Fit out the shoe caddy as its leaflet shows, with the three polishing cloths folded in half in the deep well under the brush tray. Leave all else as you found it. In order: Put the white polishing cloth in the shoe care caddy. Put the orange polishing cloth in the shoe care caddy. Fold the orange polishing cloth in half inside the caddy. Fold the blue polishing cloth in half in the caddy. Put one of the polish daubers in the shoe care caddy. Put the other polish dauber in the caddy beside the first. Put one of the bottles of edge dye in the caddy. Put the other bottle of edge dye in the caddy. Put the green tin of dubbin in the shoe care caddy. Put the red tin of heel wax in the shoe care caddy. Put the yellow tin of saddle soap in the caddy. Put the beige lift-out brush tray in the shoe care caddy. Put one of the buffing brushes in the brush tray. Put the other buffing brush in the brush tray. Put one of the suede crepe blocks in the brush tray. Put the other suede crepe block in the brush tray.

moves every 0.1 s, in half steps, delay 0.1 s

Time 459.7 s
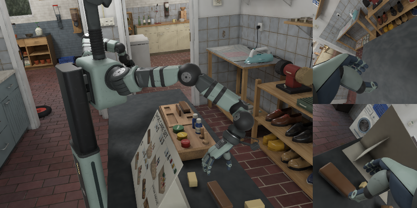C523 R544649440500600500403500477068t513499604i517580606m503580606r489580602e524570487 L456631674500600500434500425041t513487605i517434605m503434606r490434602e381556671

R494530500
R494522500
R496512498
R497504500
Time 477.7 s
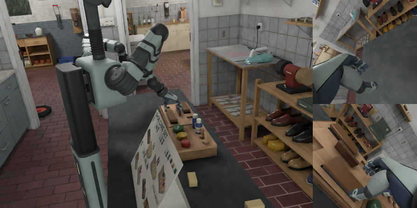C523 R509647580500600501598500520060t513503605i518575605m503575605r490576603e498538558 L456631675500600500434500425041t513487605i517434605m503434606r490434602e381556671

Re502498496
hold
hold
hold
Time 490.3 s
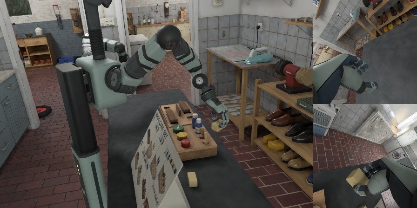C523 R557630499500600500568499427029t512516604i517557605m503557605r490557603e507534488 L456631675500600500434500425041t513487605i517434605m503434606r490434602e381556671

R477488589501476501500
R478488590500474500500
R478492587501474499500e506490550
R478494587503474500500e506494547
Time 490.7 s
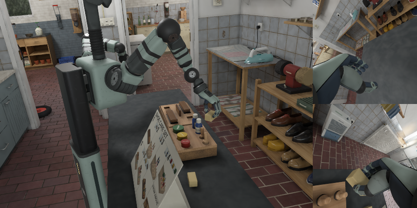C523 R553627519500600499581499442029t512516604i517557605m503557605r490557603e507529500 L456631675500600500434500425041t513487605i517434605m503434606r490434602e381556671

R478498584501472501500
R477500583500470500500t500512498r500496499
R477500586500468500500
R477500586500468500500
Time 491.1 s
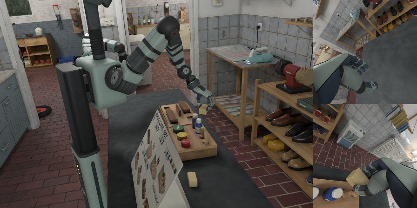C523 R548627538500600500592500461029t513516604i517557605m503557605r490556603e507528511 L456631675500600500434500425041t513487605i517434605m503434606r490434602e381556671

R477500583503468500500
R477500583503468500500
R478500581500470500500
R478502581500470500500e499508545
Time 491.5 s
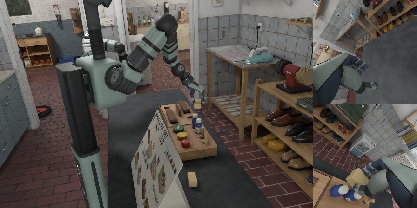C523 R542628557500600500599500484029t513516604i517557605m503557605r489556603e506527522 L456631675500600500434500425041t513487605i517434605m503434606r490434602e381556671

R478506579500470500500
R480510572500472500500
R484520556503476500500
R486530543503480500500
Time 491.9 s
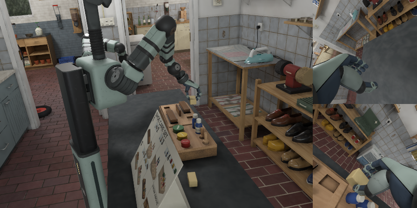C523 R538630574500600499600500506029t513516604i517557605m503557605r489556603e505528532 L456631675500600500434500425041t513487605i517434605m503434606r490434602e381556671

R489538529501486501500
R492544518500490500500
R494544511501492499500
R494540506500494500500
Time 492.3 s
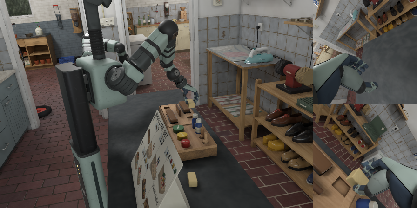C523 R536639581500600500599500516029t513516604i517557605m503557605r489556603e508534539 L456631675500600500434500425041t513487605i517434605m503434606r490434602e381556671

R496536501
R499534499
R500532497
R500532494
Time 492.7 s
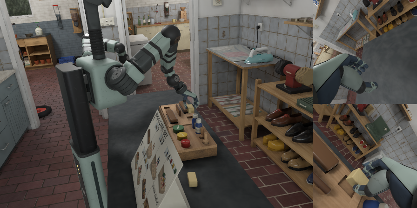C523 R535647582500600500598500518029t513516604i517557605m503557605r489556603e510540544 L456631675500600500434500425041t513487605i517434605m503434606r490434602e381556671

R500528494
R499522496
R500514497
R500510497
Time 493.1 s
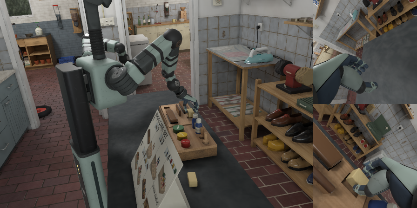C523 R535652581500600500598500518029t513516604i517557605m503557605r489556603e512545547 L456631675500600500434500425041t513487605i517434605m503434606r490434602e381556671

hold
hold
hold
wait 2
R500500494t498512498i501494499
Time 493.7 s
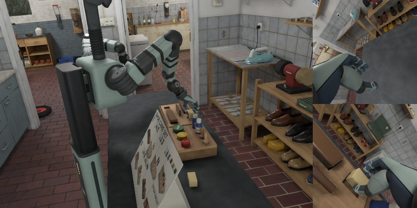C523 R536654581500600500598500518029t513516604i517557605m503557605r489556603e513546547 L456631675500600500434500425041t513487605i517434605m503434606r490434602e381556671

hold
hold
hold
R499500496
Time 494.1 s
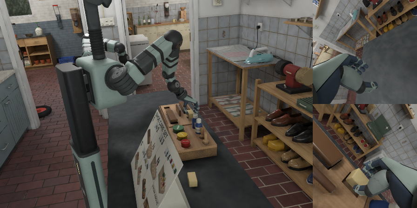C523 R536654581500600500598500518029t512515605i518557606m503557605r489556603e513546547 L456631675500600500434500425041t513487605i517434605m503434606r490434602e381556671

R499502496
R499506496501498499500
R499508496
R497510497
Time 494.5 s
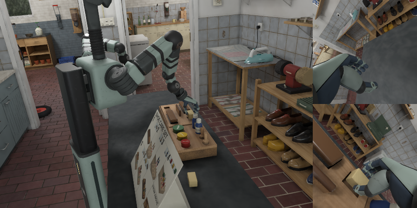C523 R536655581500600500598500519029t512515605i518557606m503557605r489556603e513546547 L456631675500600500434500425041t513487605i517434605m503434606r490434602e381556671

R497508497499500499500
R499506496
Rt500513498
R500500497
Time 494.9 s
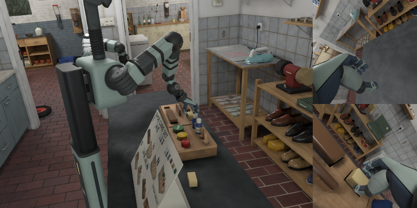C523 R536657580501600499598499519029t512515605i518557606m503557605r489556603e513548549 L456631675500600500434500425041t513487605i517434605m503434606r490434602e381556671

R500500497
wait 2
R499500499
R499502499
R499504499
R499506496
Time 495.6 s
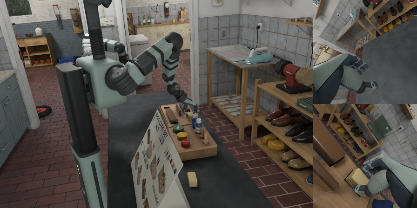C523 R536657581501600499598499519029t512515605i518557606m503557605r489556603e513549549 L456631675500600500434500425041t513487605i517434605m503434606r490434602e381556671

R499506496
R500506497
R500506497e509512497
R499506499
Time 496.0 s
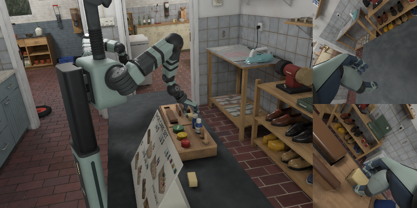C523 R536659580501600499598499519029t512515605i518557606m503557605r489556603e514550550 L456631675500600500434500425041t513487605i517434605m503434606r490434602e381556671

R499506499
hold
R499500496
hold
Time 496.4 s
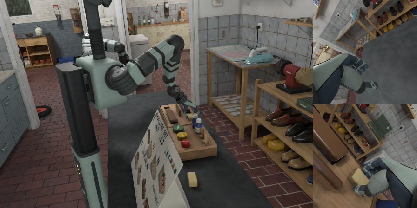C523 R536660581501600499598499519029t512515605i518557606m503557605r489556603e515552550 L456631675500600500434500425041t513487605i517434605m503434606r490434602e381556671

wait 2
Rt500506499i500497499m500498499r500498499
Rt501500500i500499500m500499500r500499500
Rt500499500i500501500m500501500r500501500
hold
Rt499500500i500502500m500502500r500502500
Rt499499500m500502500r500502500
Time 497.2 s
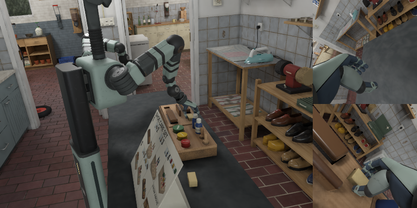C523 R536660580501600499598499519032t513513605i518558606m503558605r489557603e515552549 L456631675500600500434500425041t513487605i517434605m503434606r490434602e381556671

Rt499496500i500505500m500505500r500505500
Rt500493500i500510500m500509500r500510499
Rt500492500i500512500m500512500r500513499
Rt500495500i499509500
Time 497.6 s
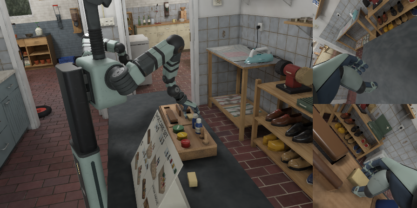C523 R536660580501600499598499519040t512510605i518563606m503563605r489562603e515552549 L456631675500600500434500425041t513487605i517434605m503434606r490434602e381556671

Rt500499500
hold
hold
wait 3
R499494499
